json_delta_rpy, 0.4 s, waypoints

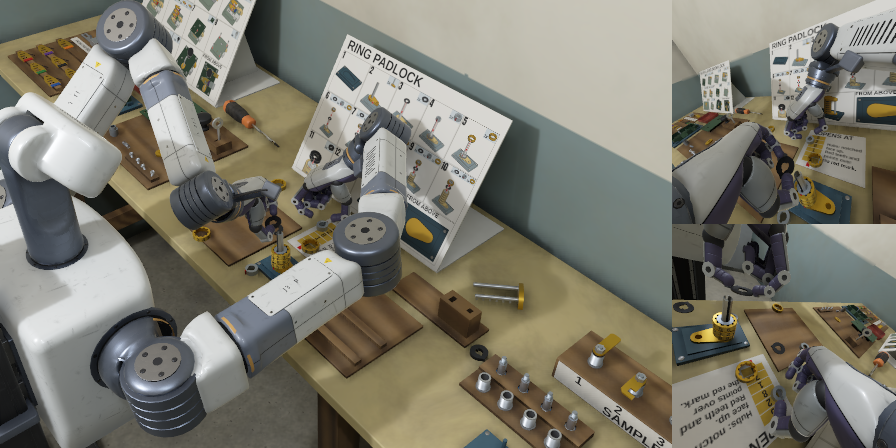R 552 43 19, -13 -9 -99, -57 82 0, 20, tips 16 23 107, 17 71 107, 6 44 74, -10 40 66, -21 40 60. L 421 20 96, 37 -12 -92, -70 -68 -20, 14, tips 18 -26 107, 17 -66 108, 6 -44 67, -10 -41 60, -22 -40 55. Base. Camera -173 -817 952, 51 57 -64, 76 -65 1

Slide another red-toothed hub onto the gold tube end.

{"right": {"position": {"x": 0.2, "y": 0.0, "z": -2.4}, "thumb": {"thumb_x": -0.3, "thumb_y": -0.5, "thumb_z": -0.3}, "index": {"index_x": -0.3, "index_y": 0.7, "index_z": -0.1}, "middle": {"middle_x": 0.0, "middle_y": 0.0, "middle_z": 0.1}, "ring": {"ring_x": -0.1, "ring_y": 0.4, "ring_z": -0.3}, "little": {"little_x": -0.2, "little_y": 0.1, "little_z": -0.1}}, "left": {"position": {"x": 0.3, "y": -7.4, "z": -2.1}, "rotation": {"roll": -0.1, "pitch": -0.9, "yaw": 0.0}, "grip": 0.10, "thumb": {"thumb_x": -0.2, "thumb_y": -2.0, "thumb_z": -1.2}, "index": {"index_x": 1.1, "index_y": 3.9, "index_z": -1.2}, "middle": {"middle_x": 0.0, "middle_y": 0.0, "middle_z": 0.1}, "ring": {"ring_x": 0.6, "ring_y": 0.4, "ring_z": -0.3}, "little": {"little_x": 1.1, "little_y": 0.1, "little_z": -0.4}}, "base": {"forward": 0.0, "left": -0.2, "turn_left": 0.0}}
